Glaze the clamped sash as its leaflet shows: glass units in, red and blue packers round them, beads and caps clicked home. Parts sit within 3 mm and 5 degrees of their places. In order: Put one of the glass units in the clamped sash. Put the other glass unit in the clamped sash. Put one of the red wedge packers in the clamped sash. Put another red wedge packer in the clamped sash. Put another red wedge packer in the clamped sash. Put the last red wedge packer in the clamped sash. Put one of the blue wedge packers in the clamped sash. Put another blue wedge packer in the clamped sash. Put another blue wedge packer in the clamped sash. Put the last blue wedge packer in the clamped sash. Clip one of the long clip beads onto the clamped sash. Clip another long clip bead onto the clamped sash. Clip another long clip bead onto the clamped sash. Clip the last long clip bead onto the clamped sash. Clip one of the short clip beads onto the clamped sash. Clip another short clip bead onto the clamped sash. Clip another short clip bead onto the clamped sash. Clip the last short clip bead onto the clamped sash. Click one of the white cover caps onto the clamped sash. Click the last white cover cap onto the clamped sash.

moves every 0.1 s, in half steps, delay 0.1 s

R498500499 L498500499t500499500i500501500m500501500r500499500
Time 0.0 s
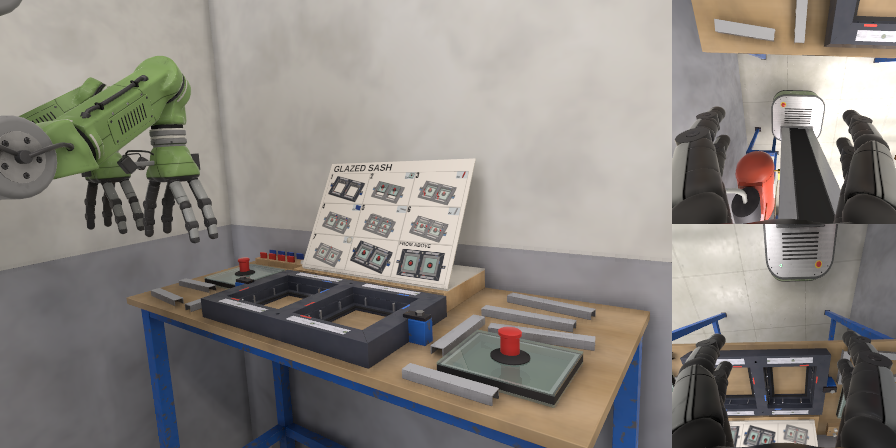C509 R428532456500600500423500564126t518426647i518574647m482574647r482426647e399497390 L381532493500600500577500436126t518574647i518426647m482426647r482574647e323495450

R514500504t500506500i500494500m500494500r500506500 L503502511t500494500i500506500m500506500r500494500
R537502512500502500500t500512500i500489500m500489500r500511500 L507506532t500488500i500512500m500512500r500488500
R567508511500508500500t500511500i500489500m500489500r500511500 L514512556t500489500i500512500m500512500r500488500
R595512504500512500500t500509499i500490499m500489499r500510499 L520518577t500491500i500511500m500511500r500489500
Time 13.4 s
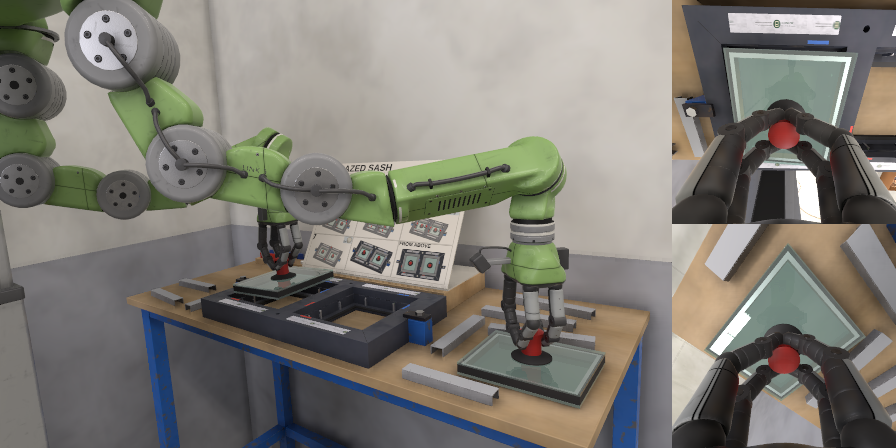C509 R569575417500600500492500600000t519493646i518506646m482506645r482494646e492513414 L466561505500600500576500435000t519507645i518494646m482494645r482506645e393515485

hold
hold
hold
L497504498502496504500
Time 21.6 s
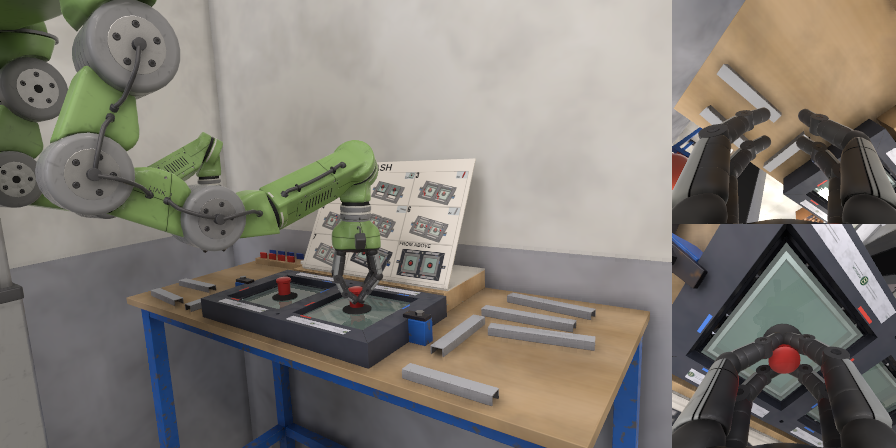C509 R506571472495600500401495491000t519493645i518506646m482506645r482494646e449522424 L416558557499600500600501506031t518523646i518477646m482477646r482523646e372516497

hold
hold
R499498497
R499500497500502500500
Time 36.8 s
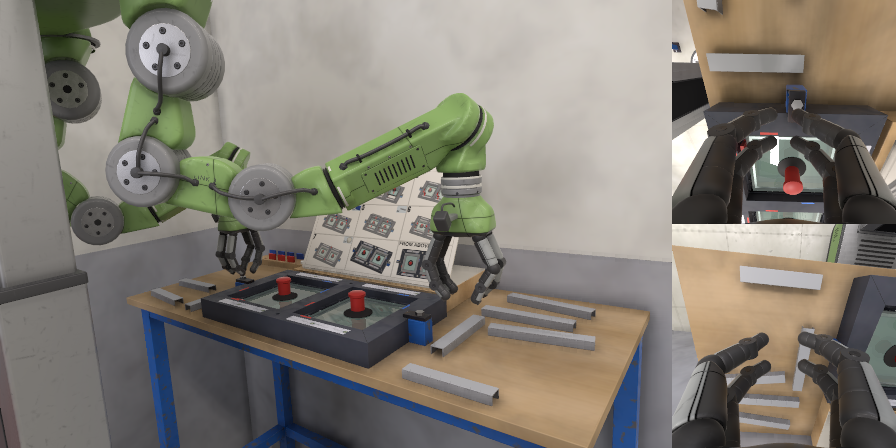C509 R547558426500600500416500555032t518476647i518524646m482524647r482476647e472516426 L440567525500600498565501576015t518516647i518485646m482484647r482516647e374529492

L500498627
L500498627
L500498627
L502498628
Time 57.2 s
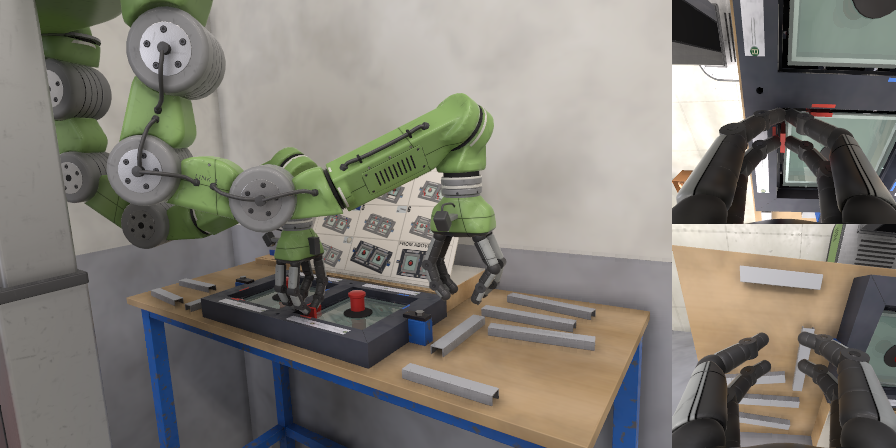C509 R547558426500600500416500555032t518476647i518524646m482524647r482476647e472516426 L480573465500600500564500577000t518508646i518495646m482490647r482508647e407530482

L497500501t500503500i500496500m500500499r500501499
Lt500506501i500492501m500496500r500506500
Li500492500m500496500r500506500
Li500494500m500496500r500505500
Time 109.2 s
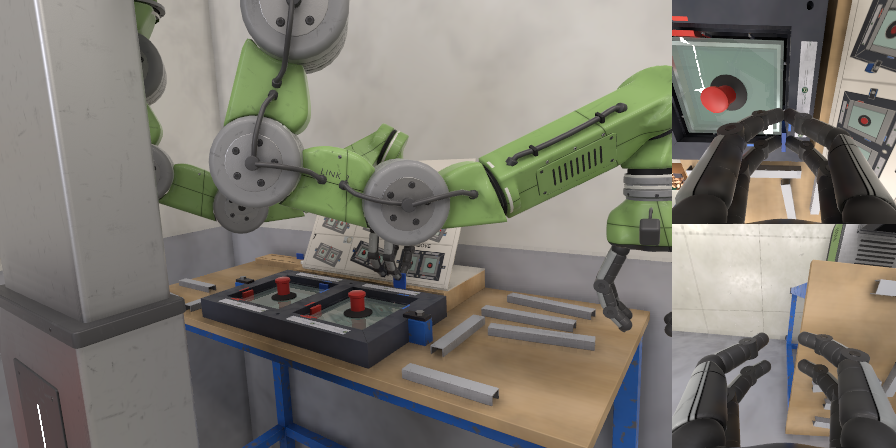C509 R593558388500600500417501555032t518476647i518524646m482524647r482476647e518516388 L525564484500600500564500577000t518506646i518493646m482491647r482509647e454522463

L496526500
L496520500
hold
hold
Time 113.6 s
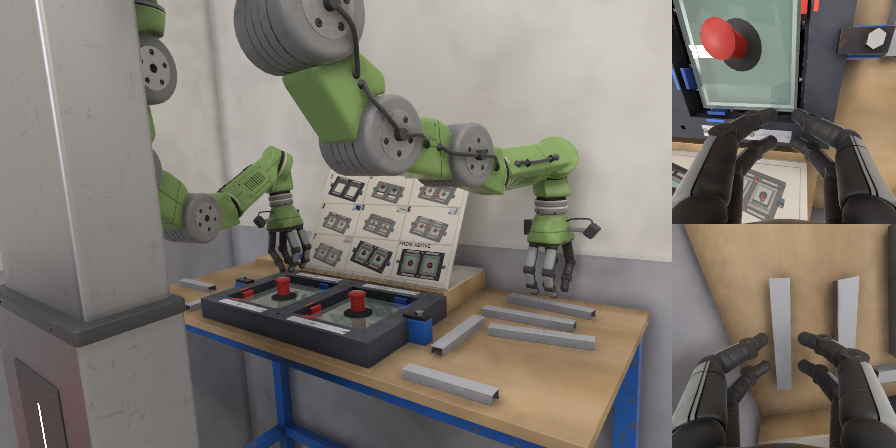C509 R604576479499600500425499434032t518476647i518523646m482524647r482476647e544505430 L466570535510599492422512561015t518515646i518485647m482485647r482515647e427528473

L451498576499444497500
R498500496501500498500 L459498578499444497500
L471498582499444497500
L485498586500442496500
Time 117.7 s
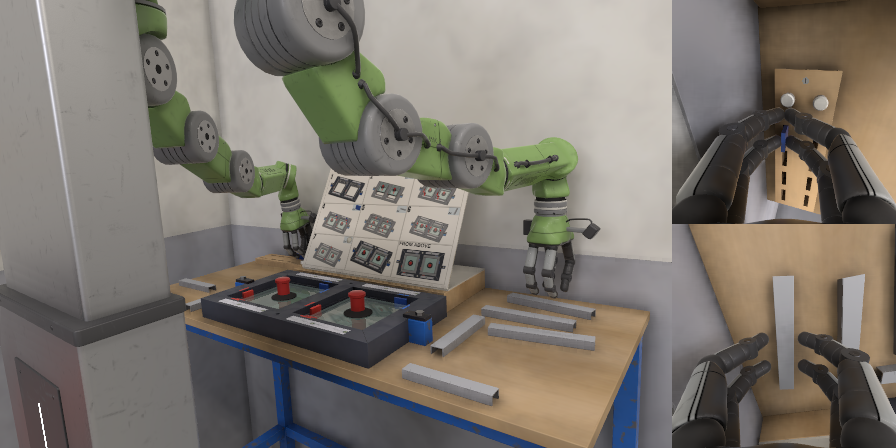C509 R604576479500600500425501434032t518476647i518524646m482524647r482476647e544506430 L470578604515597518437523425000t518507647i518493647m482491647r482509647e437509520

Lt500490495i500515492m500517492r500483492
Lt500497499i500505498m500507497r500492497
Lt500499500i500502499m500504498r500495498
hold
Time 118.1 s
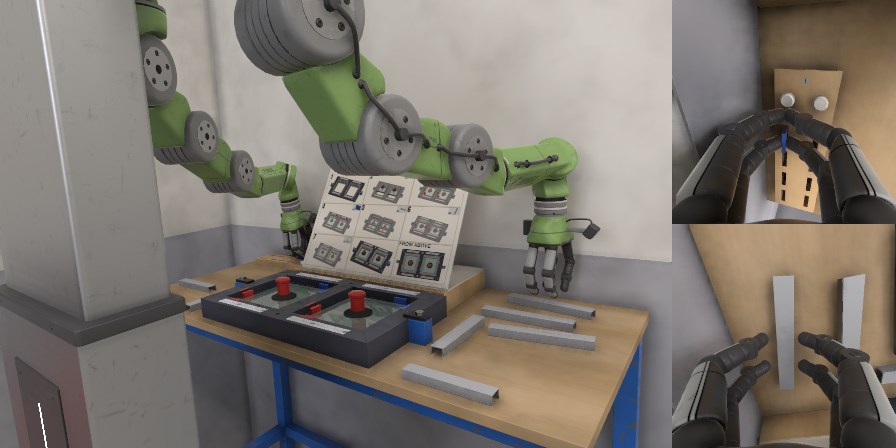C509 R604576479500600500425501434032t518476647i518524646m482524647r482476647e544506430 L470579604515597517437523425000t518506646i518495645m482492646r482509646e437509520

Lt500499499i500502499r500495498
L497496498
hold
hold
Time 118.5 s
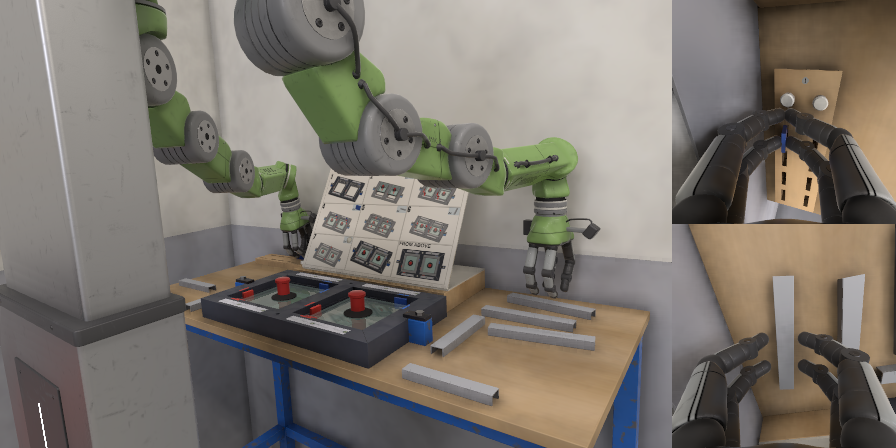C509 R604576479500600500425501434032t518476647i518524646m482524647r482476647e544506430 L469578604515597517437523425000t518507646i518494646m482491646r482509647e437509520

hold
L499490495i500503499
L499484495
L499478495
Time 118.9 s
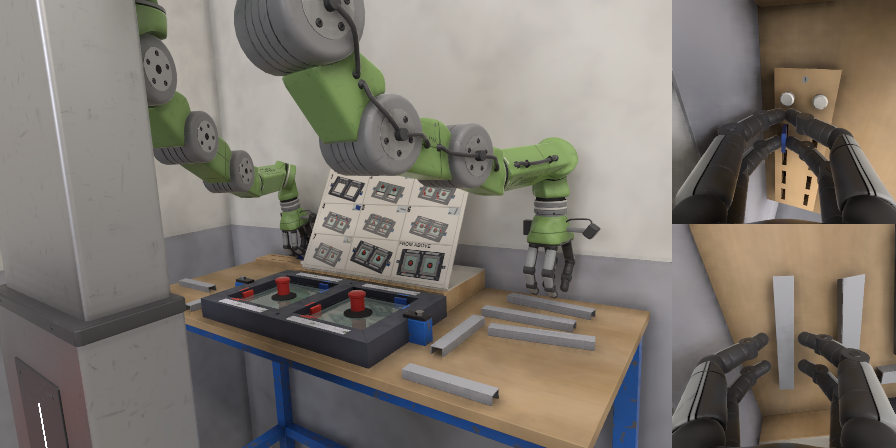C509 R604576479500600500425501434032t518476647i518524646m482524647r482476647e544506430 L469578604515597517437523425000t518507646i518494646m482491646r482509647e437509520

L497468494
L494452487t500498499
L491442476
L479446444499504502500
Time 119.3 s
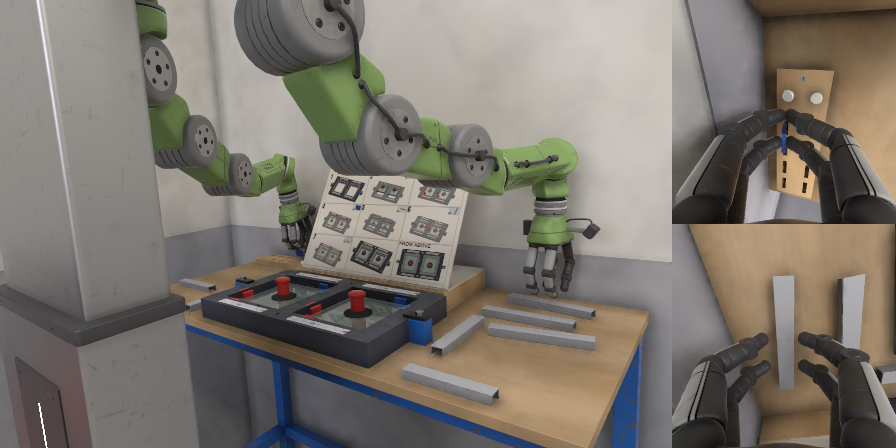C509 R604576479500600500425501434032t518476647i518524646m482524647r482476647e544506430 L469571603515597518437523426000t518507646i518494646m482491646r482509647e436511518

L467460409499508502500
L459480388497512501500
L459492379496518502500
L463500377495524504500
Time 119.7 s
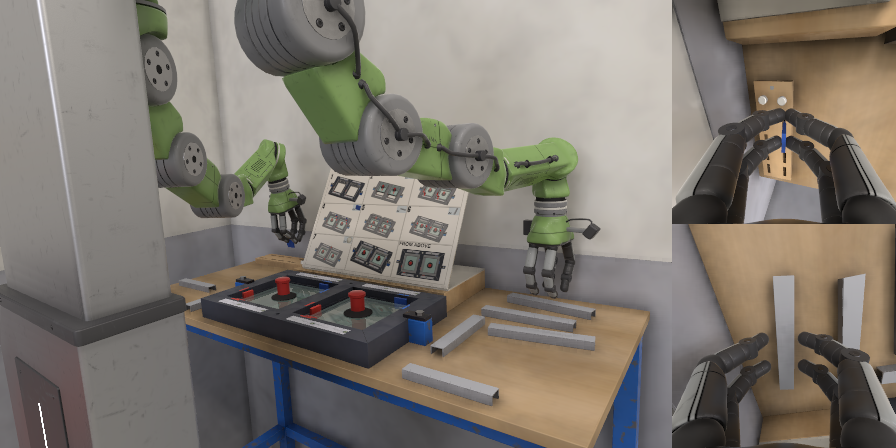C509 R604576479500600500425500434032t518476647i518524646m482524647r482476647e544506430 L463562587515597518433523429000t518507646i518494646m482491646r482509647e432523504

L470502376493530505500
L486502376493536505500
L508502375494540506500
L532502380493546508500
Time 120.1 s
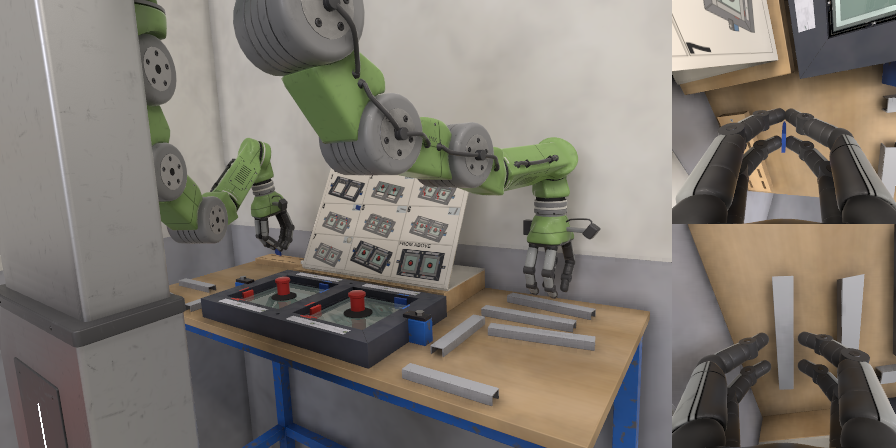C509 R604576479500600500425500434032t518476647i518524646m482524647r482476647e544506430 L457562560516598512419520444000t518507646i518494646m482491646r482509647e426532485

Re502500501 L555500386494552510500e504486442
L568500391495556509500
L573502394495556509500
L578502397497556510500
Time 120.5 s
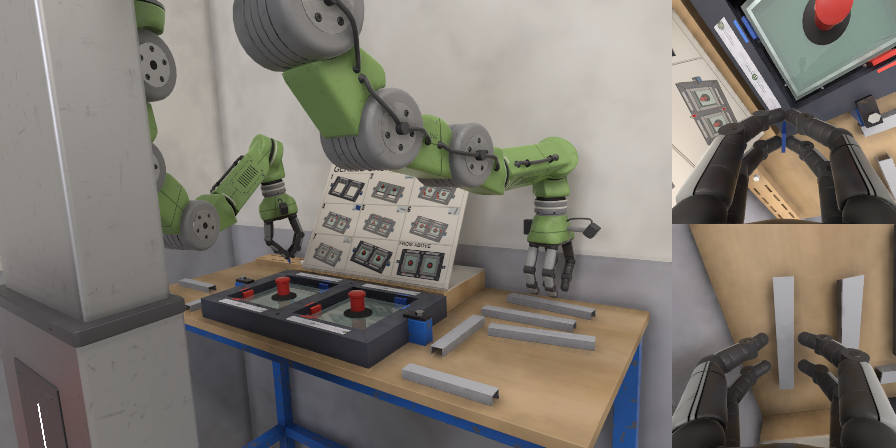C509 R604576479500600501425501434032t518476647i518524646m482524647r482476647e544505431 L468562536513599505404514477000t518507646i518494646m482491646r482509647e426531470

L581500399498558508500
L580500401498556508500
L580500398499554506500
L578500397501550505500
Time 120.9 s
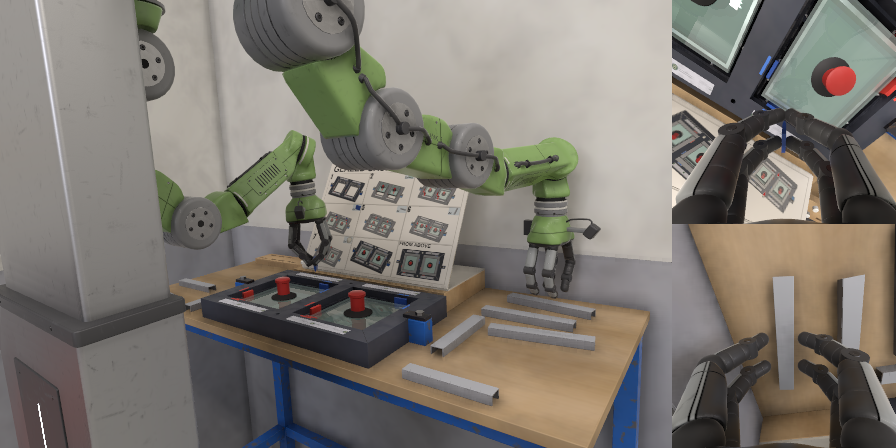C509 R604576479500600500425501434032t518476647i518524646m482524647r482476647e544506430 L485562514507600500402507517000t518507646i518494646m482491646r482509647e429529465

L578500397501546505500
L576500396500540504500
L575500395499534502500
L575498395501526503500
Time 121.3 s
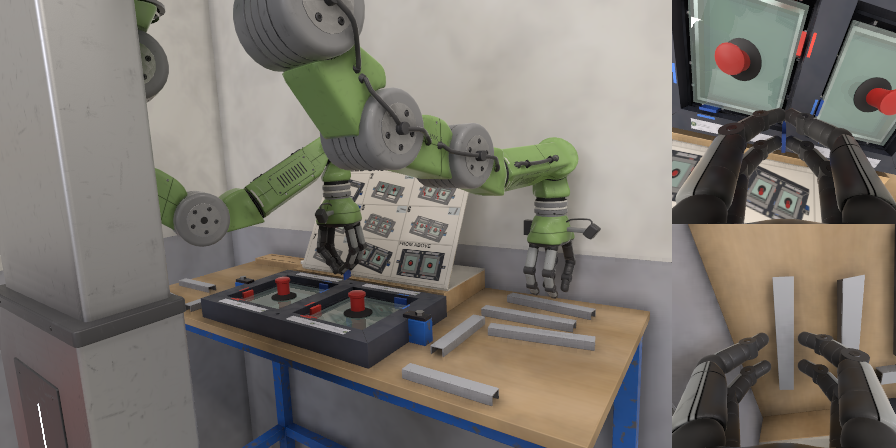C509 R604576479500600501425501434032t518476647i518524646m482524647r482476647e544506430 L502563493501600500413501549000t518507646i518494646m482491646r482509647e436527462

L572498396502522501500
L566504402500516500500
L556510415498512499500
L539520441
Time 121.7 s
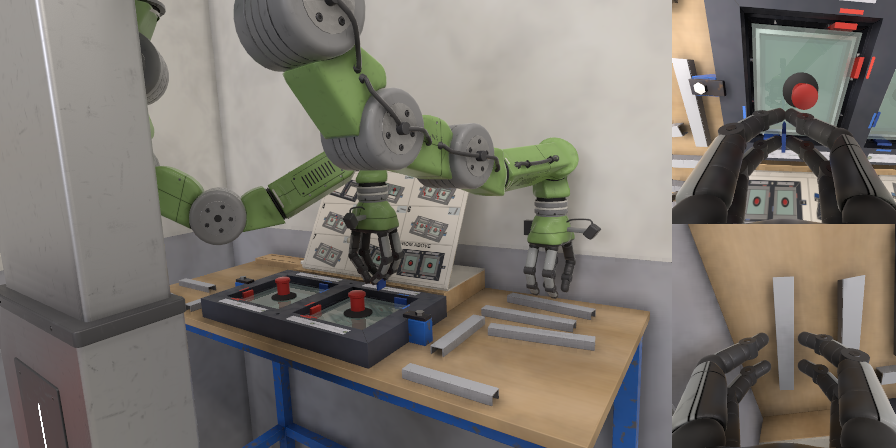C509 R604576479500600501425501434032t518476647i518524646m482524647r482476647e544506430 L518563472499600501422499562000t518507646i518494646m482491646r482509647e447526458

L520526465
L506518485
L500506496
hold
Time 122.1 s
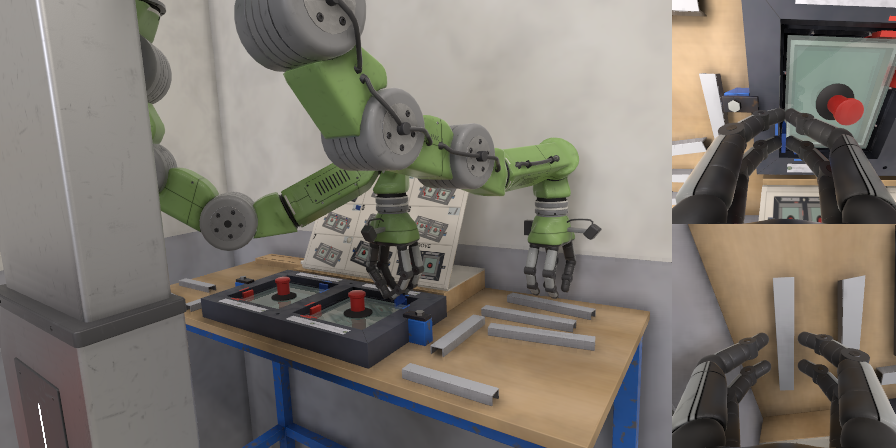C509 R604576479500600501425501434032t518476647i518524646m482524647r482476647e544506430 L524568463499600500423499564000t518507646i518494646m482491646r482509647e451528455

hold
hold
hold
L496500502
hold
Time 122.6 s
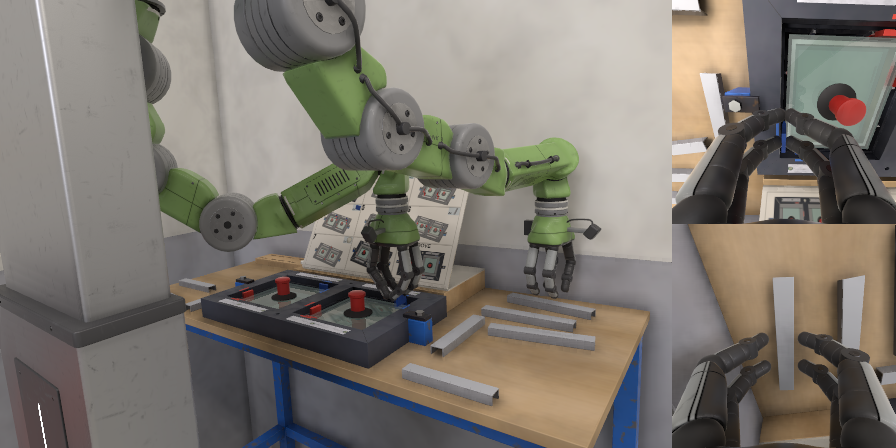C509 R604576479500600501425501434032t518476647i518524646m482524647r482476647e544506430 L524568463500600500423500564000t518507646i518494646m482491646r482509647e451529455

hold
hold
Re502512501 L498506499
L498514499
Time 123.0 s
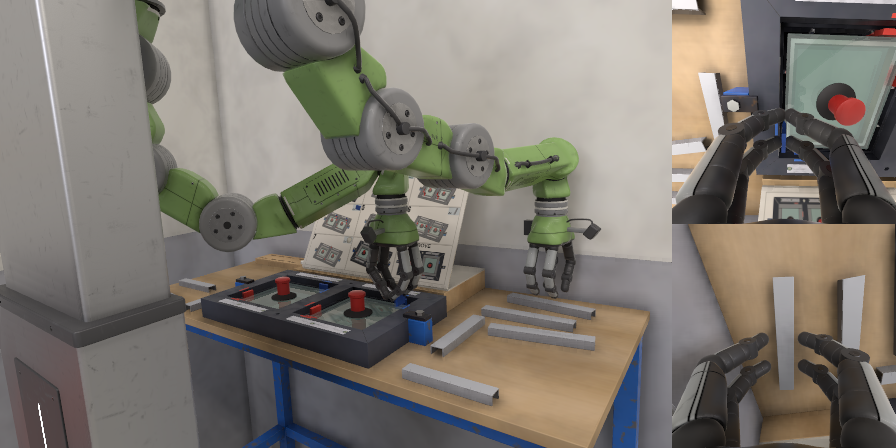C509 R604576479500600501425501434032t518476647i518524646m482524647r482476647e544506430 L524568463500600500423500564000t518507646i518494646m482491646r482509647e451529455

L498516499
L498512499
L497512501
L497510501
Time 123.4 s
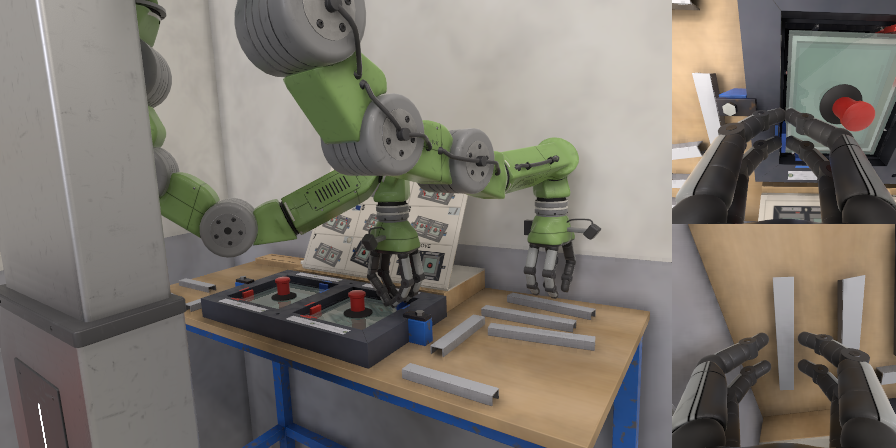C509 R604576479500600501425501434032t518476647i518524646m482524647r482476647e544508430 L524572463500600500423500564000t518507646i518494646m482491646r482509647e451531455

L497506501
L497506501
Lt500501500i500500499m500502499r500498498
Lt500504501i500495501m500498500r500502500
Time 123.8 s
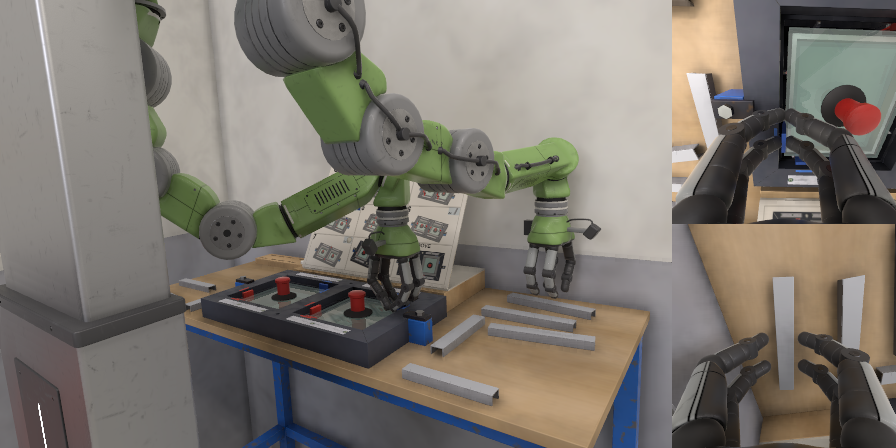C509 R604576479500600501425501434032t518476647i518524646m482524647r482476647e544508430 L524573463500600500423500564000t518507646i518494646m482492646r482509647e450532455

Lt500506501i500492501m500494501r500505500
Lt500506501m500494501r500505500
Li500494500m500494500
Li500495500m500495500
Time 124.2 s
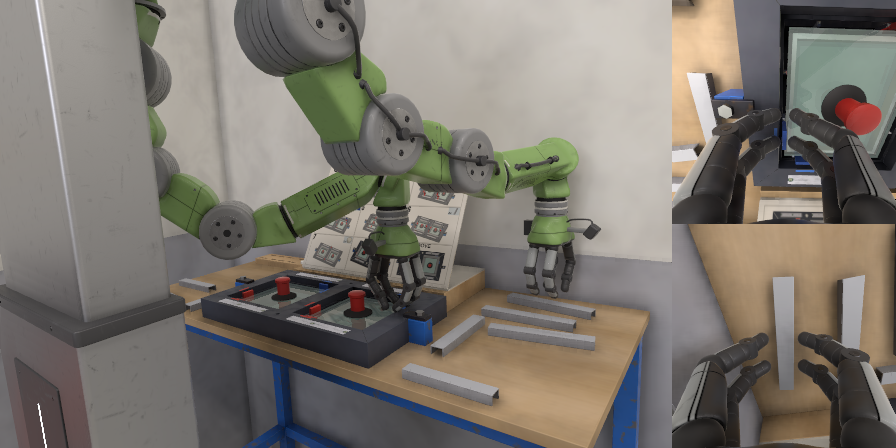C509 R604576479500600501425501434032t518476647i518524646m482524647r482476647e544508430 L524573464500600500423500564010t518514647i518488646m482488646r482514646e450532455

Lm500496501
Li500497501m500497501
hold
Li500500501
hold
Li500501500
R496500500 L497498498i500501500
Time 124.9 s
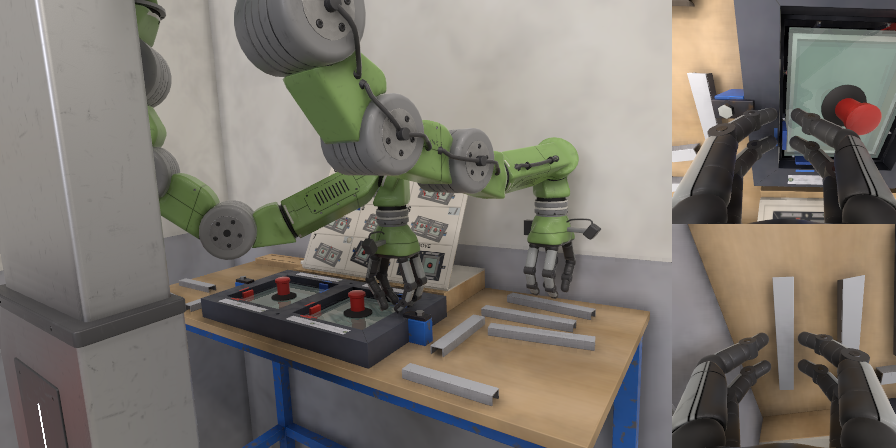C509 R604576479500600501425501434032t518476647i518524646m482524647r482476647e544508430 L524573463500600500423500564014t518515647i518485647m482484647r482515646e450532455

R496516500 L497490498m500500501
R494534499t500503500i500498500m500497500r500503500 L495480501
R494536499t500505500i500495500m500495500r500505500 L484484512m500502500
R496528500t500505500m500495500r500505500 L476496518
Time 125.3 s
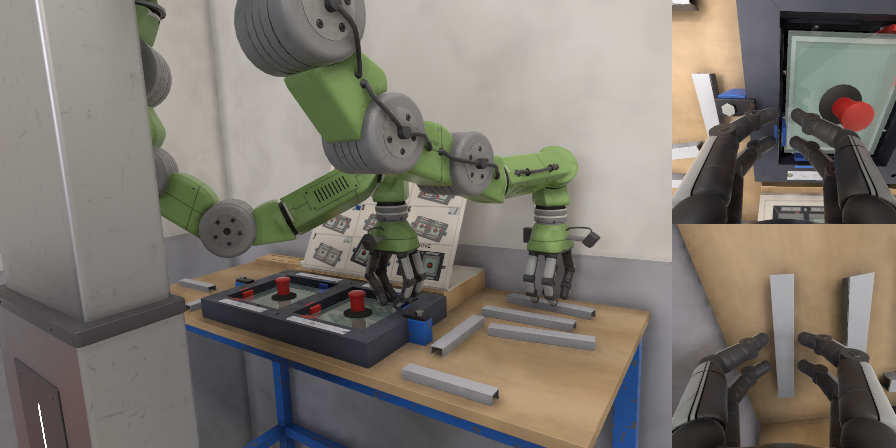C509 R604581479500600500425500434030t518477647i518523646m482523647r482477647e544509430 L524571464500600500423500564014t518515647i518485647m482484647r482515646e450531455

R497512501t500505500i500495500m500495500r500505500 L480504514
R496502500t500503499i500496499m500495499r500504499 L491506504
Rt500507497i500489496m500489496r500511496 L497508501
Rt500512495i500483493m500482493r500517493 L500510500
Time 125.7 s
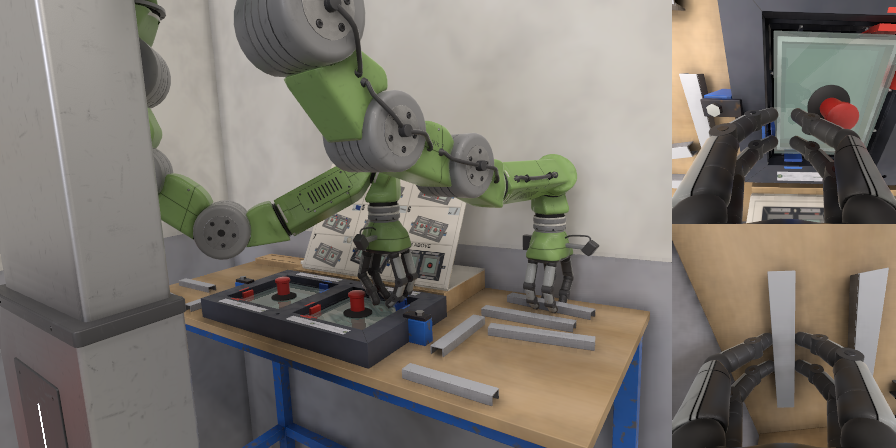C509 R604584479500600500425501434022t518482647i518519646m482519647r482481647e544509431 L521572466500600500423500564014t518515647i518485647m482486647r482515646e448532456

Rt500513495i500481492m500481492r500519492 L500510500
Ri500482493r500518493 L498508499
L496508500
L496508500
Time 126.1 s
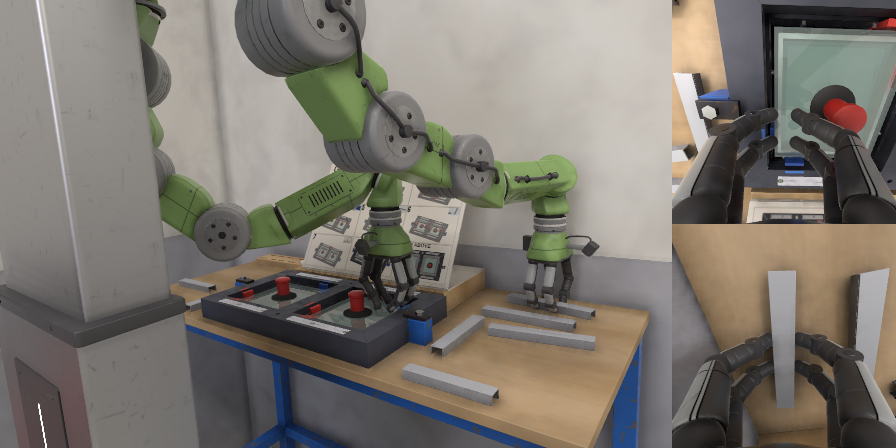C509 R604584479500600501425501434019t518483646i518517646m482517646r482483646e544510431 L521574466500600500423500564014t518515647i518485647m482485647r482515646e448533456

L498496499
L499486497
L508486491m500499500
L516492484
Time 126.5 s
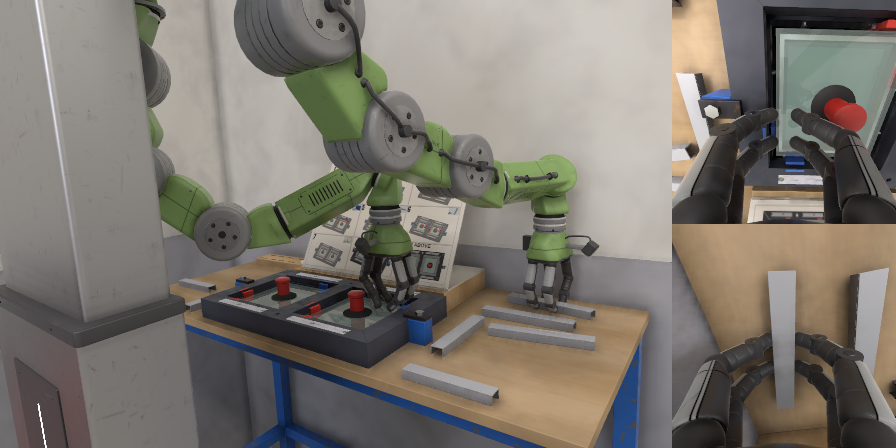C509 R604584479500600501425501434019t518483646i518517646m482517646r482483646e544510431 L521573466500600500423500564014t518515647i518485647m482486647r482515646e448533456

L512496486
hold
hold
hold
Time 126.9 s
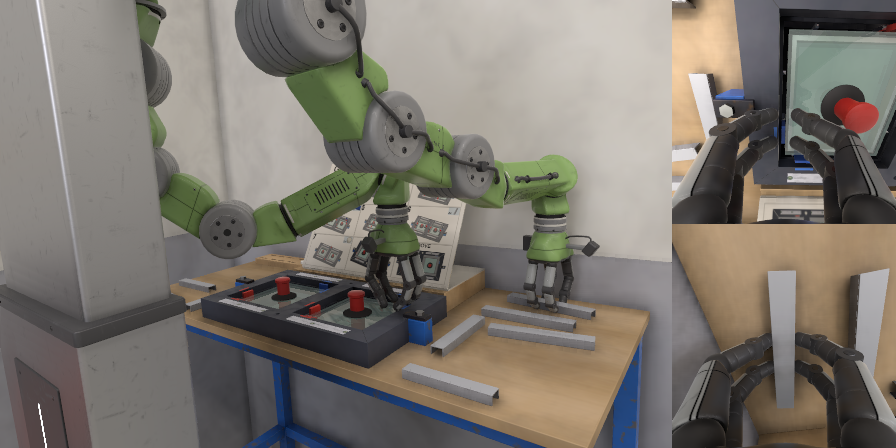C509 R604584479500600501425501434019t518483646i518517646m482517646r482483646e544510431 L524572463500600500423500564014t518515647i518485647m482485647r482515646e450532455

L498498499
hold
R497496498
hold
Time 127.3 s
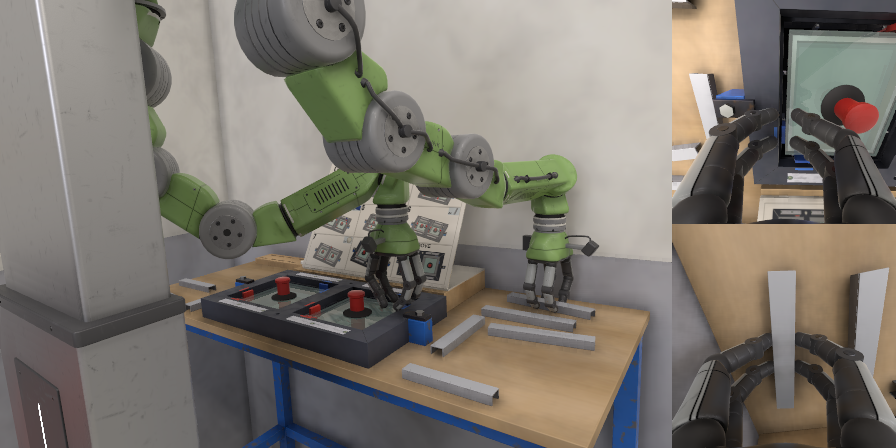C509 R604584479500600501425501434019t518483646i518517646m482517646r482483646e544510431 L524572463500600500423500564014t518515647i518485647m482485647r482515646e450532455

hold
hold
R497488501 L497490501
R496476500 L497478501t500501500i500499500m500499500
R495456497 L494458503
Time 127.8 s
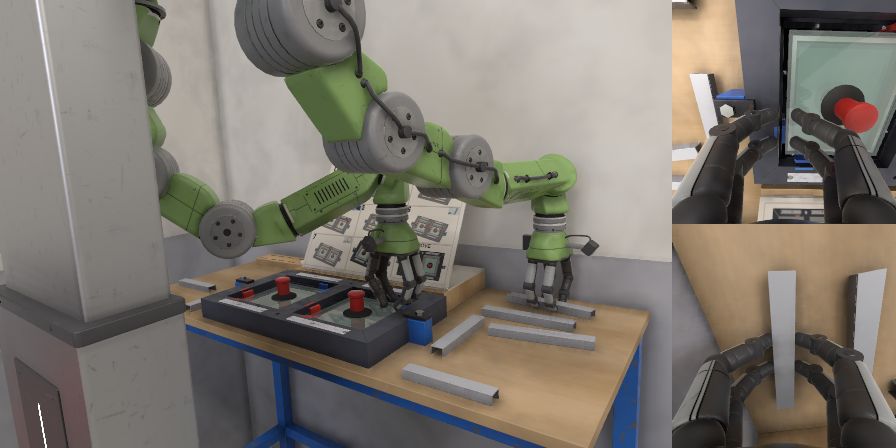C509 R604583479500600501425501434019t518483646i518517646m482517646r482483646e544510430 L524572464500600500423500564014t518515647i518485647m482485647r482515646e450532455

R487442495 L485442510
R463438483498498499500 L463440532500496500500
R435444472 L439452557502492501500
R409466461497498501500 L424472576502488501500
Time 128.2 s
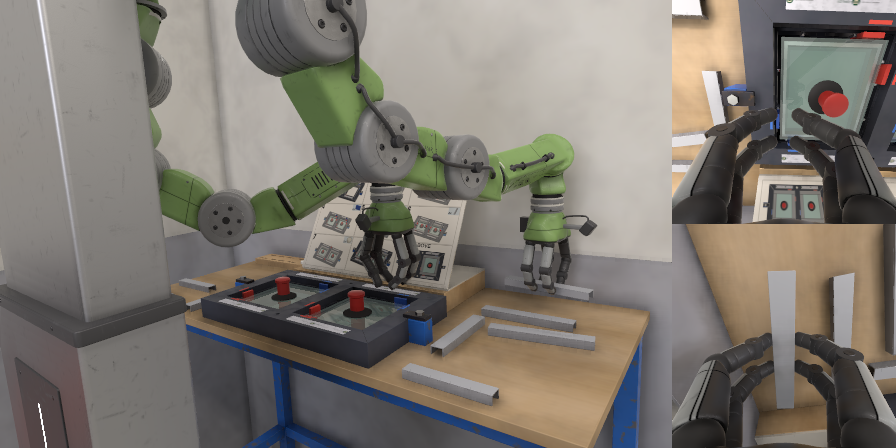C509 R601573478501600501425501434019t518483646i518517646m482517646r482483646e540510428 L521561467500600500423500564015t518516647i518485647m482484647r482515646e449526456

R394486455 L416490585500482500500
R388500449496496502500 L413500586499474502500
R390502450496494502500 L415502587501468503500
R388502458497492501500 L415500587501462503500
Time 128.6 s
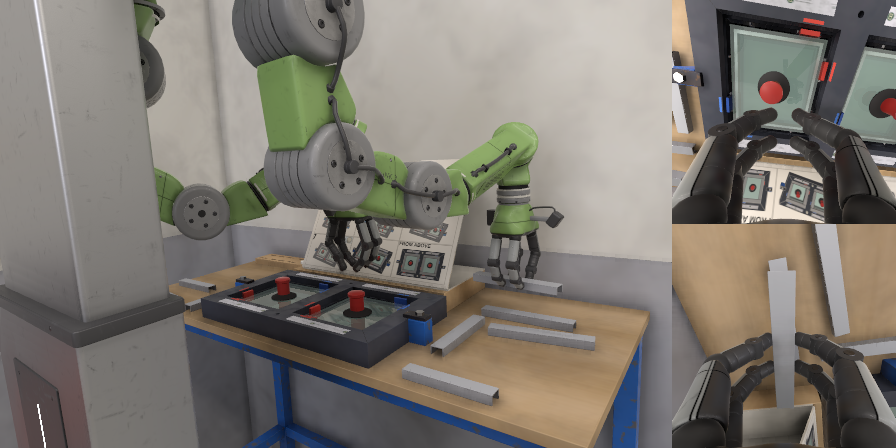C509 R580568468502600500426502432019t518483646i518517646m482517646r482483646e523519417 L504557484501600500415501553015t518516647i518485647m482484647r482515646e436523459

R385502468497492501500 L415500587502458501500
R380502484495492501500 L414502589502452501500
R381502503495492501500 L414502589501446503500
R385502526497492501500e458496480 L417500588501444503500
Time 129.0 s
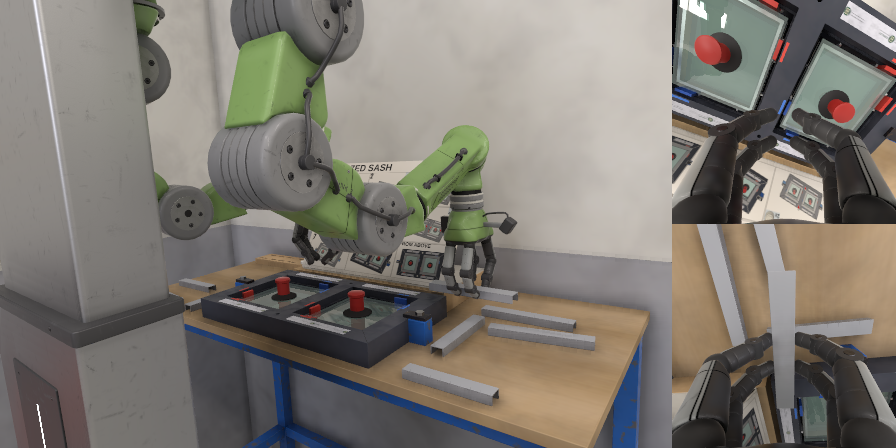C509 R556568461503600499430502428019t518483646i518517646m482517646r482483646e505524405 L486558502501600500403501524015t518516647i518485647m482484647r482515646e427523460

R392502546497494501500 L415500587502444501500
R400502565497494501500 L411500585502446501500
R410502575 L409502581502446501500
R427500578499496502500 L408500579502450501500
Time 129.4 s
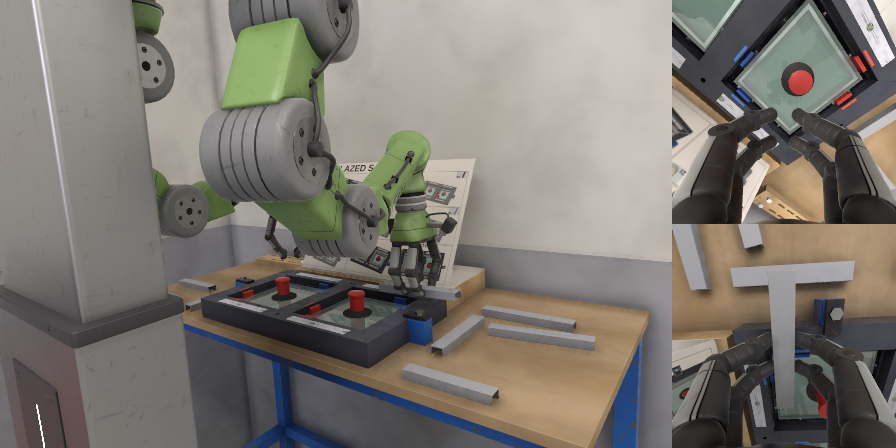C509 R533568470504600497434501425019t518483646i518517646m482517646r482483646e499524404 L467558521501600499401501484015t518516647i518485647m482484647r482515646e424523463

R443502571 L405500577501454503500
R459508555 L401500575501462503500
R474512536 L402500570503468502500
R487508515 L406498566503472502500
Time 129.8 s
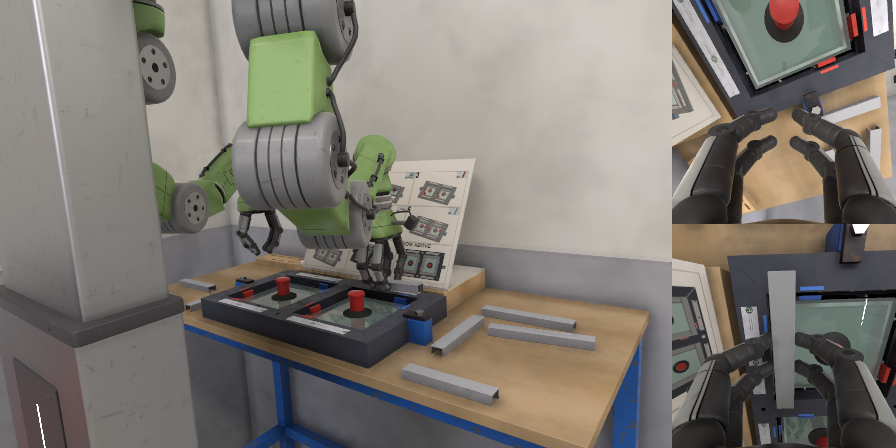C509 R520569485504600496435500424019t518483646i518517646m482517646r482483646e498523414 L447558537501600499412500453015t518516647i518485647m482484647r482515646e422523470

R496502502 L414498561502478501500
L428498548502486501500
L447498536502492501500
L471498518
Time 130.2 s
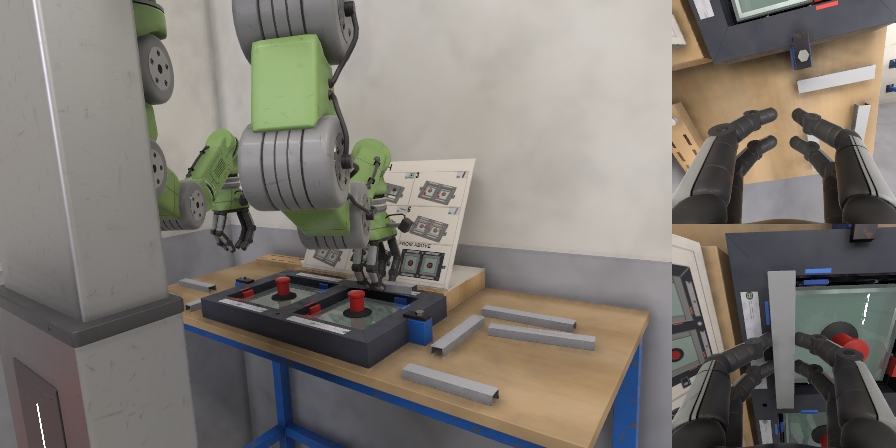C509 R519570487504600497435500424019t518483646i518517646m482517646r482483646e498524416 L429558550501600500421501439015t518516647i518485647m482484647r482515646e419523479

L491498504
hold
hold
L499498497
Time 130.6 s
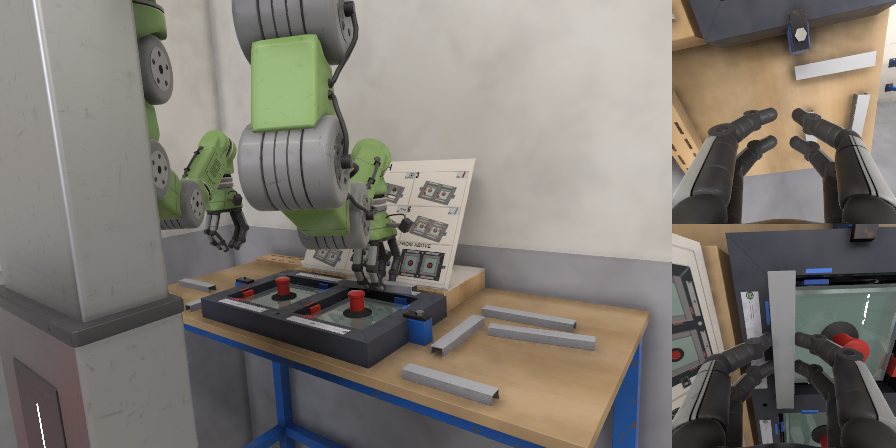C509 R519571487504600497435500424019t518483646i518517646m482517646r482483646e498524416 L425558553501600500422501438015t518516647i518485647m482484647r482515646e419522481

hold
R501500498
R502500497 L502498497
R502500497
hold
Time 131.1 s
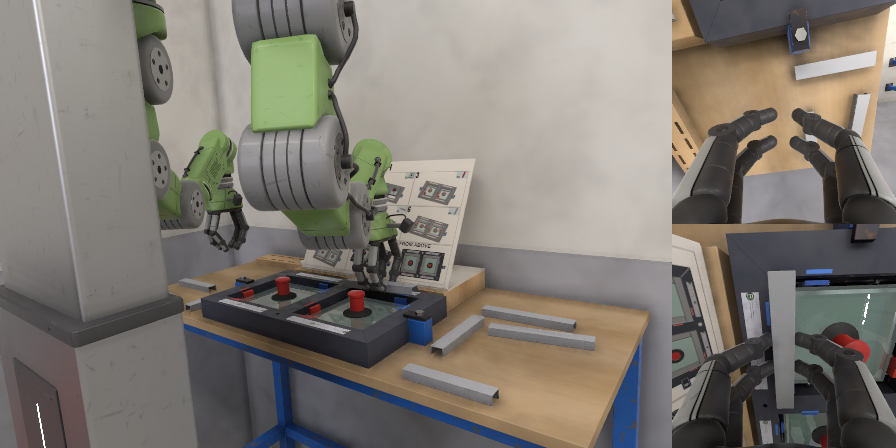C509 R519571487504600497435500424019t518483646i518517646m482517646r482483646e498524416 L425558553501600500422501438015t518516647i518485647m482484647r482515646e419522481

hold
R499508495510498490500
R497514494520498482500
R495512493517498487500
